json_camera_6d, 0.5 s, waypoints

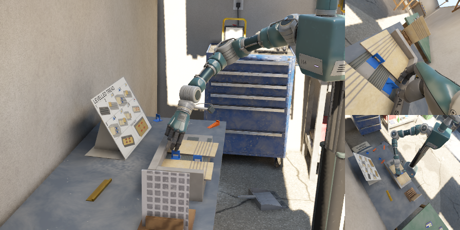R 11 125 1770, -31 89 34, -15 31 -94, 17, tips 15 30 125, 24 63 126, 6 63 126, -10 40 66, -21 40 59. Base. Camera 809, 1 -95 -32
{"arm": {"position": [0.011, 0.125, 1.770], "rotation": [0.938, 0.344, -0.038, -0.152, 0.312, -0.938], "gripper": 0.017, "thumb": [0.015, 0.030, 0.125], "index": [0.024, 0.063, 0.126], "middle": [0.006, 0.063, 0.126], "ring": [-0.010, 0.040, 0.066], "little": [-0.021, 0.040, 0.059]}, "base": [0.000, 0.000, 0.000]}

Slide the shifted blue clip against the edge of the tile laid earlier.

{"arm": {"position": [0.011, 0.143, 1.778], "rotation": [0.939, 0.343, -0.025, -0.143, 0.322, -0.936], "gripper": 0.000, "thumb": [0.015, 0.040, 0.125], "index": [0.024, 0.051, 0.126], "middle": [0.006, 0.052, 0.126], "ring": [-0.010, 0.040, 0.066], "little": [-0.021, 0.040, 0.059]}, "base": [0.000, 0.000, 0.000]}
